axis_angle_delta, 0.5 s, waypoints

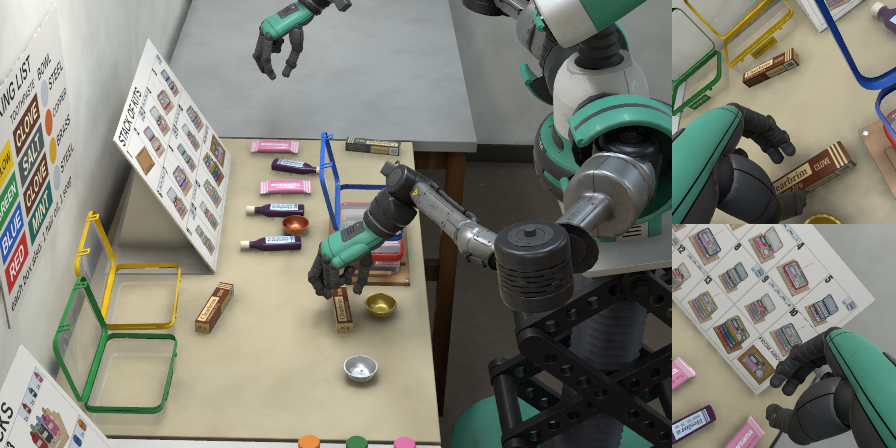R 596 -345 205, 8 2 -100, 94 34 8, 15, tips 14 32 124, 23 62 125, 6 62 126, -10 41 66, -21 39 60. L 470 161 50, -1 -1 -100, -99 -10 1, 34, tips 15 -22 125, 24 -71 125, 7 -71 126, -10 -40 66, -22 -39 60. Base. Camera 488 1582 1075, 0 -84 -54, -100 0 1

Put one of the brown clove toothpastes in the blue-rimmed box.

right position: 0.0 0.0 0.0; rotation: 0.04 -0.72 0.69 0.2; gripper: 1.4; thumb: 0.0 0.0 0.0; index: 0.0 0.0 0.0; middle: 0.0 0.0 0.0; little: 0.0 0.0 0.0
left position: 0.0 0.0 -2.7; rotation: -0.80 -0.46 0.39 0.1; gripper: 2.1; thumb: 0.0 -0.6 0.0; index: 0.0 0.7 0.0; middle: 0.0 0.6 0.0; ring: 0.0 0.0 0.1; little: 0.0 0.0 0.0
base: 0.0 0.0 0.0
